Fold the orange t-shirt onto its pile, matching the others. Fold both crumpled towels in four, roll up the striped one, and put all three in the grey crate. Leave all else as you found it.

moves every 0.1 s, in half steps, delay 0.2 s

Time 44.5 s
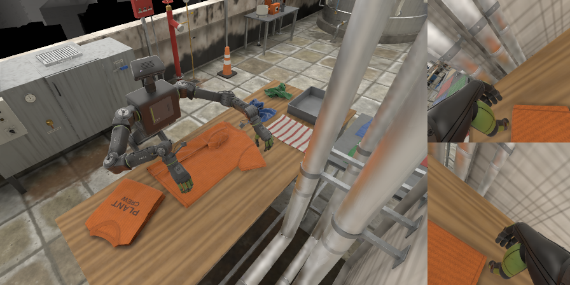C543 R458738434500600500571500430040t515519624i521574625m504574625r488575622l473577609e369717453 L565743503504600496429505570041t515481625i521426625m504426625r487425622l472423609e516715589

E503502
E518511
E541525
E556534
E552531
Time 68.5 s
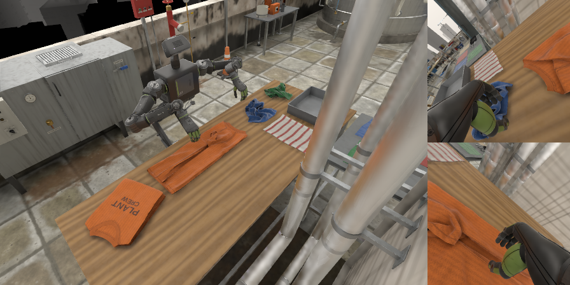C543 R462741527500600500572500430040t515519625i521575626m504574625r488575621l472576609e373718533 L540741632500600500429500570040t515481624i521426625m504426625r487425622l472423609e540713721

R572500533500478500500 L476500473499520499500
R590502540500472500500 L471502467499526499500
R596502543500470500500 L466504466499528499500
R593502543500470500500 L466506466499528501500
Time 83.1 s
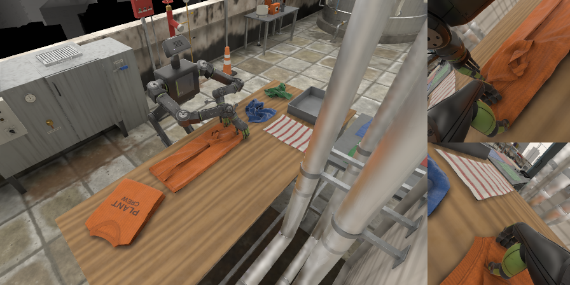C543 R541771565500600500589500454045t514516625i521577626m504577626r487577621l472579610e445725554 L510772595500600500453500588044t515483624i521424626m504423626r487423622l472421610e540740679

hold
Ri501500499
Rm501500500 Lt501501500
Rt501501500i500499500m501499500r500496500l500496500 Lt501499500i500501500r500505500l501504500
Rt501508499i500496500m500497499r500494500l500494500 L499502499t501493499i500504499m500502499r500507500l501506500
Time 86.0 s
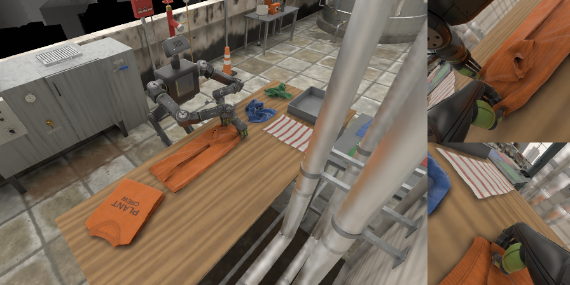C543 R540772565500600500589500454012t516537621i521563624m504565624r487564621l472566610e445726553 L510772594500600500453500588008t516460622i521437624m504436624r487437622l473435610e539740679

R496500501t499496502i500500501r500498500 Lt500509502i500497501m500498501r500496500l500495500
Rt499497501 Lt500507502i500498501m500499501r500497500l500497500
Rt500503499i500497499m500498500l500499500 L499500499
Rt500506499i500495499m500496500r500499500l500498500 L500500497t500499500r500504500l500504500
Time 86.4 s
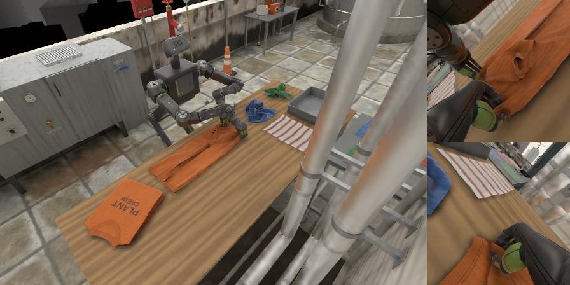C543 R540772566500600500589500454013t516536622i521563625m504565624r487561621l473563610e444726553 L510772594500600500453500588018t516470624i521437625m504436625r487435622l472433610e539740679

R496500501t501511497i499493498m500495499r500499500 Lt500492498i500502500m500501500r500506500l500506500
R496500501t501510497i499494498r500498500 L500500497t501487496i500504499m500502499
Rt500506498i500495499m500497500r500497500l500498500
Rt500501500i500498500m500498500 Lt500495499
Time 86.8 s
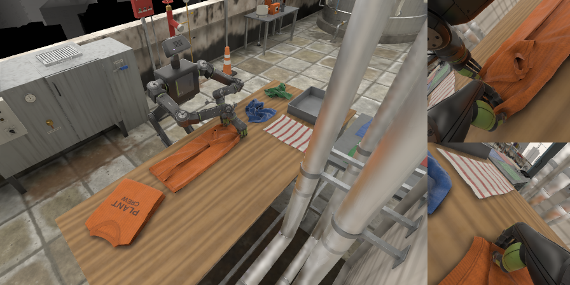C543 R539772566500600500589500454004t516541621i520560624m504561624r487560621l473561610e444726553 L511772593500600500453500588010t516464623i521439625m504438624r487441622l472438610e539740678

Rt500502500i500497500 Lt500497499
Rt500504499i500496499m500498500r500498500l500499500 Lt501490497i500506499m500503500l500501500
R496500501t500507498i500494498m500497499l500499500 L499500499t502484494i499509497m500504499r500501500
Rt502516493i500489496m500494498l500498500 Lt502479491i499513496m500506498l500501500
R496502501t502521490i499486495m500492497r500498500 L499500499t502479490i499514495m500507498r500502500l500502500
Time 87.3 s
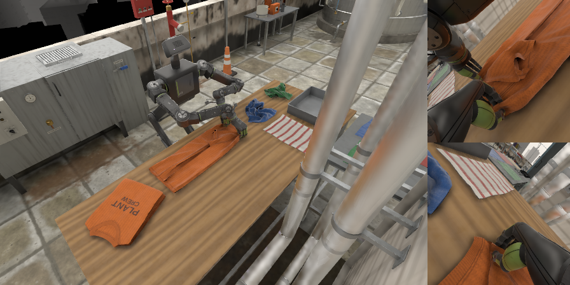C543 R539772566500600500589500454004t516541622i521559625m504560625r487557622l472559610e444726553 L511772593500600500453500588004t516459622i521440625m504439624r487441622l472439610e539740678

R496500501t502521490 Lt502479490
R493500501t502521490 L500500497t503478490i500514495m500507498r500502500l500502500
Rt503522490i500485495r501498500l500499500 Lt503477489i500515494
Rm501492497 Lm500507497r500502500l500502500
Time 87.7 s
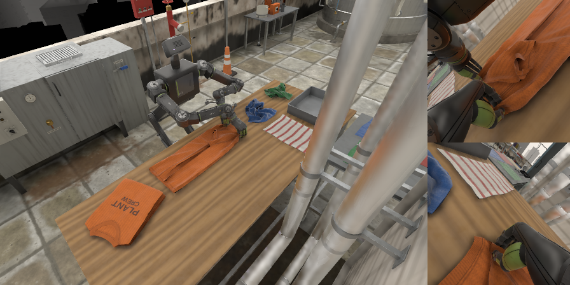C543 R539772566500600500589500454002t516542622i520559625m504558624r487556622l472558610e444726553 L511772593500600500453500588002t516458622i520441625m504441624r487443622l472441610e539740678

R496502501i500484494r500497499l500498500 L500500497i499516494
Rt502523489
R496502501t502523489m500492497
Ri498484494 Lm501507497
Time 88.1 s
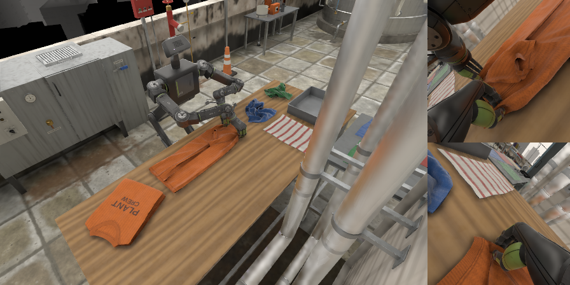C543 R539772566500600500589500454002t517542622i522559625m504558625r487555622l472556610e444726552 L511772592500600500453500588002t517458622i522441625m504441624r487445622l472443610e539740678

Ri498483494m500491497
Rr501497500l500499500 Lt502476488
Rt502524488i499483493
Ri499483493m501491496r500497499l500498500
R497500500r500497499 L499498499m500508497
R497492500t503525488 L499490499
R496480499 L496478499
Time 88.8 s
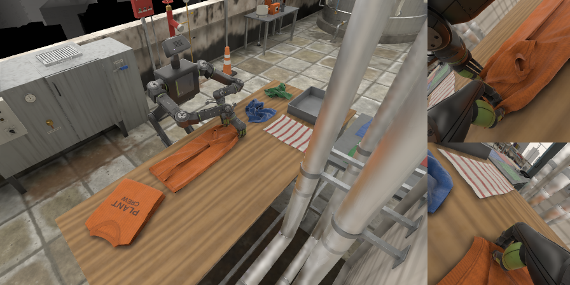C543 R538772566500600500589500454001t516542622i521558625m504557625r487554622l472554610e444726552 L511772592500600500453500588002t517458622i522440625m504441625r487445622l472444610e539740678

R496462499 L496464499r500501500l500501500
R496450499i499482493 L494452497i498517494
R493448499 L493448499
R493448496 L492450497
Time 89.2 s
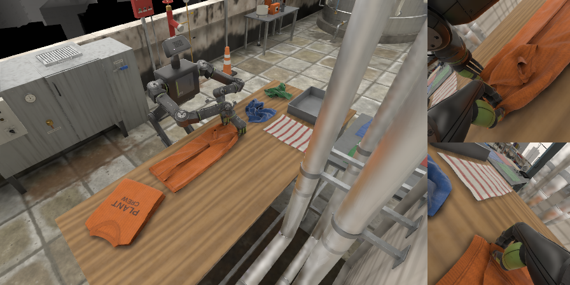C543 R538767566500600500589500454001t516542623i521559625m504557625r487553622l472553610e444724552 L511767592500600500453500588002t517458622i522440625m504442625r487446622l472444610e540739676

R493448493 L492448494
R492448491e497470491 L492450494t502475488m500508497
R490448490e497470491 L490450493501500499500
R489450489e494474491 L487450493i499518493r500501500
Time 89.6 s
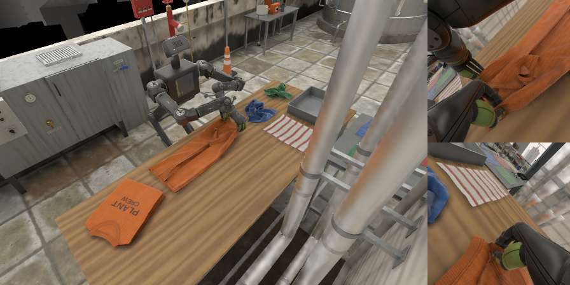C543 R537754564500600500589500454001t516541623i521558626m504557625r487553622l472553610e443718550 L510755591500600500453500588001t516458622i521440626m504442624r487446622l472444610e541733670

R487452487e494474491 L486450491m501508497l500501500
R487452487 L486452491
R487462490 L487462493
R492470491 L490472496
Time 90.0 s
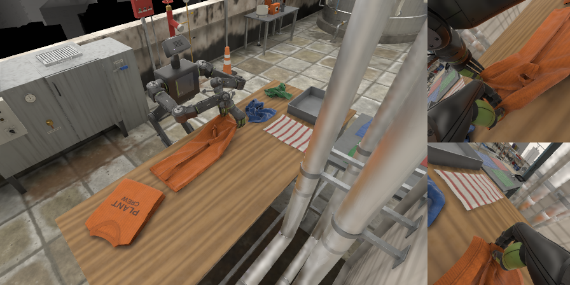C543 R535744562500600500589500454001t516541623i521558626m504557625r487553622l472553610e442712548 L507744589500600500453500588001t516458623i521440626m504443625r487447622l472445610e541727663

R496484496 L494484497
hold
hold
hold
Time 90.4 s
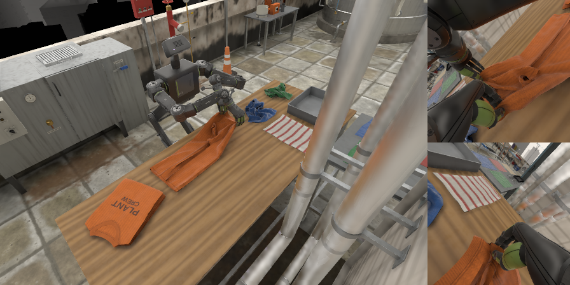C543 R534741560500600500589500454001t516541623i521558626m504557625r487553622l472553610e441710547 L506741588500600500453500588001t516458623i521440626m504443625r487447622l472445610e541725661

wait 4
R494486497 L494486497e506474497
R490472490 L487474493e507454490
R485458481 L482460487e502450479
R480452477 L475452483e499438473
